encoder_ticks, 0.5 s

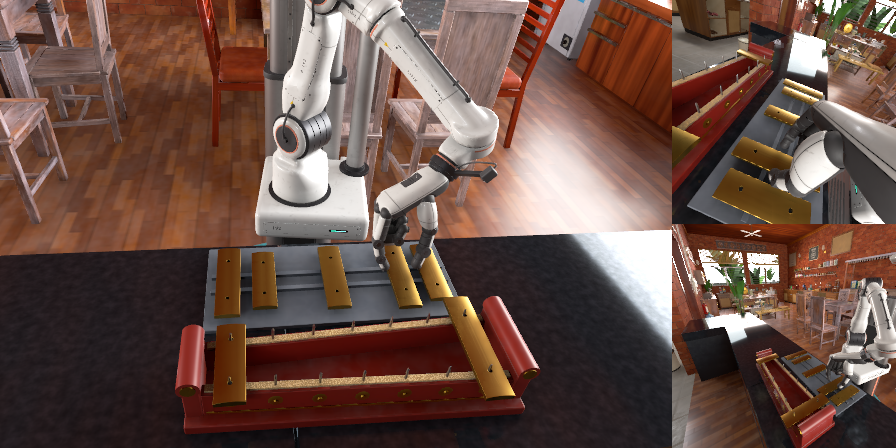R joints -52 3 120 -66 93 129, 439 217 52, 32 4 -95, 13 -99 0, 27, tips 21 33 177, 22 100 178, 9 62 105, -14 57 94, -31 55 85. Torso joints 346. Base. Camera 1158 18 711, -78 7 -62, 2 100 8
1456,2087,3413,1298,3101,3517,27,21,33,177,22,100,178,9,62,105,-14,57,94,-31,55,85,346,0,0,2048

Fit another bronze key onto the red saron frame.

1455,2105,3427,1307,3067,3552,26,21,33,177,22,99,178,9,62,105,-14,57,94,-30,55,84,347,0,0,2048
